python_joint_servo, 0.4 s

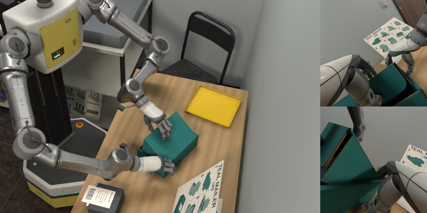R joints 50 44 -76 72 -23 2 103, 748 -107 803, 24 38 -89, 75 51 42, 63, tips 12 12 134, 25 91 135, 7 90 136, -12 91 131. L joints 53 29 -75 107 -3 -80 87, 660 -10 887, 38 -4 -92, -92 9 -38, 55, tips 13 -14 134, 25 -86 136, 6 -86 135, -11 -86 131. Torso joints 718. Base. Camera 1197 -904 2137, -36 60 -72, 83 56 5
right.servo_j([0.872, 0.760, -1.323, 1.255, -0.407, 0.040, 1.798])
right.gripper.move(0.063)
right.move_thumb(0.012, 0.012, 0.134)
right.move_index(0.025, 0.091, 0.135)
right.move_middle(0.007, 0.090, 0.136)
right.move_ring(-0.012, 0.091, 0.131)
left.servo_j([0.920, 0.507, -1.314, 1.859, -0.044, -1.396, 1.523])
left.gripper.move(0.055)
left.move_thumb(0.013, -0.014, 0.134)
left.move_index(0.025, -0.086, 0.136)
left.move_middle(0.006, -0.086, 0.135)
left.move_ring(-0.011, -0.086, 0.131)
torso.move(0.718)
base.move(0.000, 0.000, 0.000)

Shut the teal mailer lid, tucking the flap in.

right.servo_j([0.871, 0.759, -1.322, 1.252, -0.407, 0.042, 1.796])
right.gripper.move(0.062)
right.move_index(0.025, 0.089, 0.136)
left.servo_j([0.892, 0.501, -1.316, 1.858, -0.026, -1.394, 1.518])
left.gripper.move(0.042)
left.move_thumb(0.014, -0.019, 0.134)
left.move_index(0.025, -0.085, 0.136)
left.move_ring(-0.011, -0.084, 0.131)
